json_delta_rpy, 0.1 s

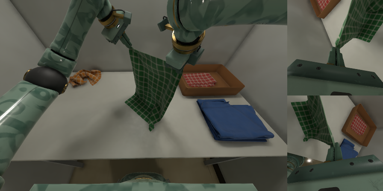R 459 -134 348, 40 -22 -89, 64 -62 45, 2. L 644 72 366, 42 -37 -83, -61 55 -56, 2. Base. Head 0 49. Camera 152 0 552, 66 0 -75, 0 -100 0

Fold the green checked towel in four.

{"right": {"position": {"x": 6.3, "y": -5.6, "z": -9.0}, "rotation": {"roll": -0.4, "pitch": -0.4, "yaw": 0.0}, "grip": 0.00}, "left": {"position": {"x": 6.3, "y": -5.5, "z": -8.8}, "rotation": {"roll": -0.5, "pitch": -0.4, "yaw": 0.0}, "grip": 0.04}}
